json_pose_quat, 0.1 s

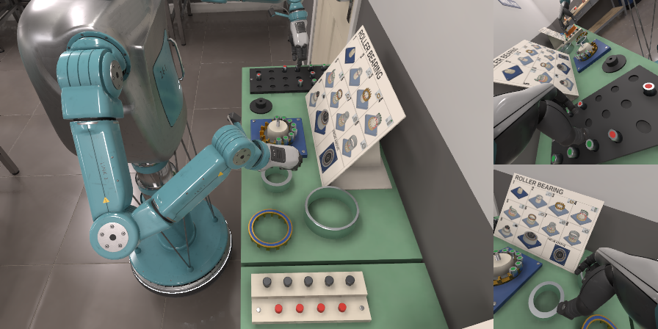R 419 -225 976, 0 43 -91, 100 0 0, 42, tips 15 7 124, 15 86 125, 7 44 74. L 519 330 924, 0 0 -100, -23 97 0, 19, tips 15 -23 124, 15 -71 126, 7 -43 74. Base. Camera 357 -808 1637, -3 67 -75, 100 0 -4
{"right": {"position": [0.419, -0.225, 0.976], "rotation": [0.153, -0.689, -0.691, -0.155], "gripper": 0.042, "thumb": [0.015, 0.007, 0.124], "index": [0.015, 0.086, 0.125], "middle": [0.007, 0.044, 0.074]}, "left": {"position": [0.519, 0.330, 0.924], "rotation": [0.003, 0.118, -0.993, 0.001], "gripper": 0.019, "thumb": [0.015, -0.023, 0.124], "index": [0.015, -0.071, 0.126], "middle": [0.007, -0.043, 0.074]}, "base": [0.000, 0.000, 0.000]}

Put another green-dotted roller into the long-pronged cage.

{"left": {"position": [0.528, 0.357, 0.917], "rotation": [0.001, 0.151, -0.988, 0.000]}}
